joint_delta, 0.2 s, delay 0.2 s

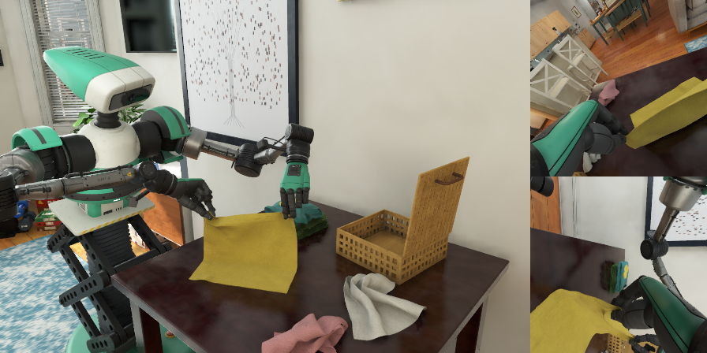R joints 110 41 -97 130 67 -33 -31, 434 82 888, 64 31 -70, -45 90 -2, 0, tips 15 42 125, 26 51 126, 6 49 126, -10 43 56, -22 42 51. L joints 76 38 -34 81 79 -88 -32, 629 196 903, 1 0 -100, -49 87 -1, 0, tips 14 -41 125, 24 -49 125, 4 -44 124, -10 -43 56, -22 -42 51. Torso joints 139. Camera 1264 -603 1352, -63 71 -32, 75 66 -3

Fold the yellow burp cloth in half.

R451451506499382472594500t502521492i496490496m499490495r500500500l500500500 L454539520529516510481500t502481492i497510496m501506497r500500500l501501501
